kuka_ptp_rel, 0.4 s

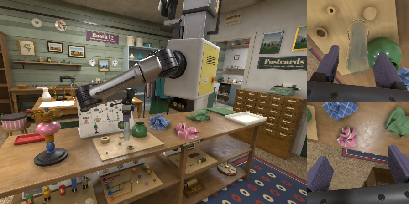R joints 164 76 -135 115 116 -109 37, 351 -434 587, 0 0 -100, 0 -100 0, 94. L joints 59 35 -88 117 61 -88 -62, 389 107 169, -1 0 -100, 59 -81 -1, 60. Torso joints 500. Base. Camera -319 811 524, 56 -80 -23, -81 -58 6

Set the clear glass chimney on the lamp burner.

L: PTP_REL {A1 -2.03, A2 -0.36, A3 -1.30, A4 -2.26, A5 -3.04, A6 2.63, A7 -0.88}
L: GRIP(51.8)
